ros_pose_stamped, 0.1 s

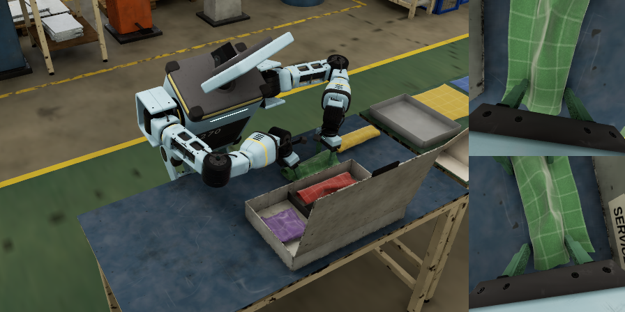R 344 195 19, 0 38 -93, 100 -2 -1, 70. L 346 361 17, -1 -8 -100, -100 3 0, 71. Base. Camera 1538 -817 1272, -68 42 -61, 53 85 -1
right_pose: {position: {x: 0.3443, y: 0.1946, z: 0.0192}, orientation: {x: -0.700, y: -0.688, z: -0.134, w: 0.138}}
right_gripper: {position: 0.0696}
left_pose: {position: {x: 0.3465, y: 0.3605, z: 0.0167}, orientation: {x: 0.696, y: -0.717, z: 0.025, w: 0.029}}
left_gripper: {position: 0.0715}
base: {forward: 0.0000, left: 0.0000, turn_left: 0.000}

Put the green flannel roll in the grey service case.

right_pose: {position: {x: 0.3429, y: 0.1943, z: 0.0192}, orientation: {x: -0.700, y: -0.688, z: -0.134, w: 0.138}}
right_gripper: {position: 0.0680}
left_pose: {position: {x: 0.3443, y: 0.3601, z: 0.0167}, orientation: {x: 0.696, y: -0.717, z: 0.025, w: 0.029}}
left_gripper: {position: 0.0703}
base: {forward: -0.0001, left: -0.0002, turn_left: 0.000}
